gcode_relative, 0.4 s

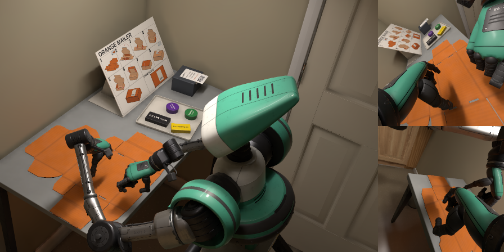R 392 63 858, 11 10 -99, 73 67 15, 28, tips 16 17 107, 16 76 108, 6 44 74, -10 40 66, -21 39 59. L 537 50 897, -1 -1 -100, -7 100 -1, 61, tips 15 5 124, 16 -98 125, 6 -44 75, -10 -40 66, -21 -39 59. Base. Camera -243 1056 2158, 32 -70 -64, -86 -50 12

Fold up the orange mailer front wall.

T2 G91 G1 X2.5 Y-8.5 Z-1.2 A-0.1 B0.1 C-2.2 S61.4
